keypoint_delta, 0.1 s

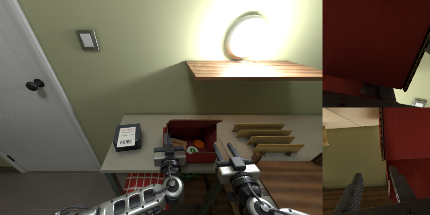R 240 388 294, 2 9 100, -99 16 0, 44. L 25 393 354, -4 3 100, -100 4 -4, 2. Base. Camera 1296, 0 56 83, 100 0 0

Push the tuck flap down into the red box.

R538467527481509504490538489 L500500500505501501496502500 B500500500
